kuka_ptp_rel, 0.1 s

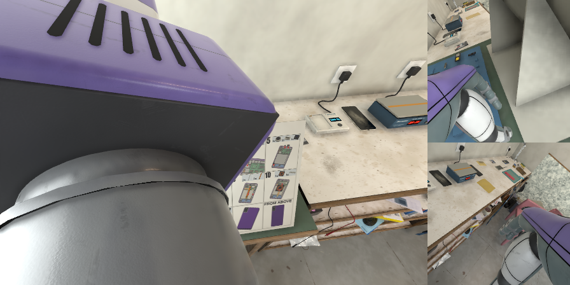R joints 123 24 -65 126 -97 114 -83, 355 -11 1254, 0 0 -100, 100 0 0, 96, tips 15 -12 123, 21 106 124, 4 106 125, -13 107 122. L joints -5 111 -100 116 69 68 2, 6 412 920, -3 -26 -97, -98 18 -1, 18, tips 15 -24 124, 16 -70 125, 6 -44 74, -10 -40 66. Torso joints 495. Base. Head 70 50. Camera 76 73 1384, 22 61 -76, 94 -34 0

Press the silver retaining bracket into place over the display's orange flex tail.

L: PTP_REL {A1 0.49, A2 1.86, A3 3.74, A4 0.07, A5 0.01, A6 -2.99, A7 3.44}
L: GRIP(19.1)
